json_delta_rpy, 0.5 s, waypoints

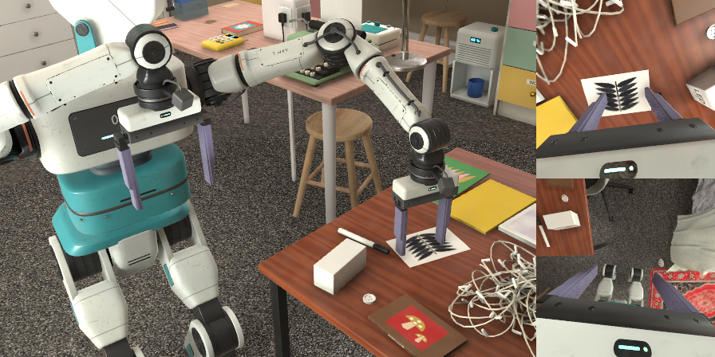R 372 8 1005, 0 0 -100, 0 -100 0, 128. L 505 490 753, 0 0 -100, -19 -98 0, 88. Camera 1219 -261 1524, -76 41 -51, 51 86 -7

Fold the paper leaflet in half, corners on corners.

{"right": {"position": {"x": 0.8, "y": 0.8, "z": -0.1}, "rotation": {"roll": -0.1, "pitch": 0.1, "yaw": 0.0}}, "left": {"position": {"x": 0.5, "y": 4.2, "z": -6.0}, "rotation": {"roll": 0.0, "pitch": -0.1, "yaw": -0.2}, "grip": 0.53}}
